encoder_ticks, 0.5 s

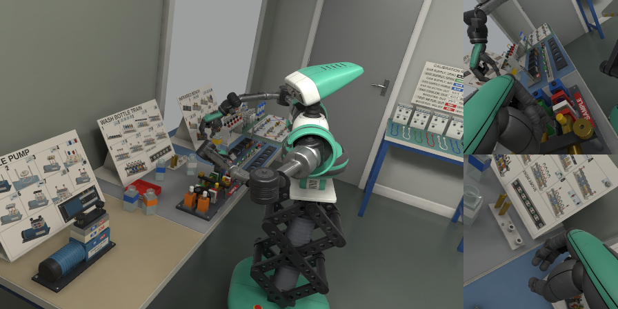R joints 102 76 -97 121 69 -55 36, 499 -245 136, 0 -1 -100, 96 28 0, 16, tips 15 31 125, 24 62 125, 6 62 125, -10 40 66, -21 39 59. L joints 83 64 -83 114 131 -59 -65, 377 87 126, -13 -29 -95, 16 94 -30, 0, tips 21 -44 80, 18 -44 123, 6 -44 74, -10 -40 66, -22 -38 60. Torso joints 227. Base. Camera 255 1543 882, 5 -91 -42, -98 -14 17
3213,2916,947,3427,2828,1417,2452,16,15,31,125,24,62,125,6,62,125,-10,40,66,-21,39,59,2988,2775,1101,3348,3541,1381,1303,0,21,-44,80,18,-44,123,6,-44,74,-10,-40,66,-22,-38,60,227,0,0,2048

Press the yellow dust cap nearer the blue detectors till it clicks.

3211,2916,946,3427,2826,1418,2453,16,15,31,125,24,62,125,6,62,125,-10,40,66,-21,40,59,3095,2785,1073,3316,3268,1447,1704,0,21,-44,80,17,-48,124,6,-44,75,-10,-39,66,-22,-38,60,228,0,0,2048
